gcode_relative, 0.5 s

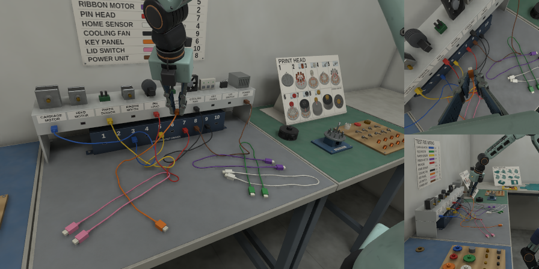R 621 -109 989, 29 -30 -91, -72 -70 0, 15. Base. Camera 86 258 1263, 66 -58 -49, -63 -77 6

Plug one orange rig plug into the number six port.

G91 G1 X60.4 Y-45.2 Z-37.3 A0.0 B0.0 C30.3 S0.0
